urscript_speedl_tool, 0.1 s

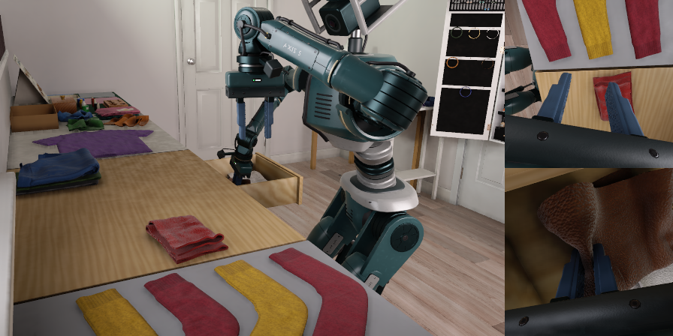R -60 610 1683, -22 96 18, -36 -24 90, 12. L 8 211 906, 2 100 -2, -98 1 -17, 41. Base. Camera 1337, 0 30 95, 100 -1 0

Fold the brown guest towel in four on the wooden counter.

speedl(in_tool([-0.031, -0.018, -0.038, 0.00, 0.00, 0.00]), a=5) # right
rq_move(240) # right
speedl(in_tool([0.000, 0.000, 0.000, 0.00, 0.00, 0.00]), a=5) # left
rq_move(160) # left
set_base([0.000, 0.000, 0.00])
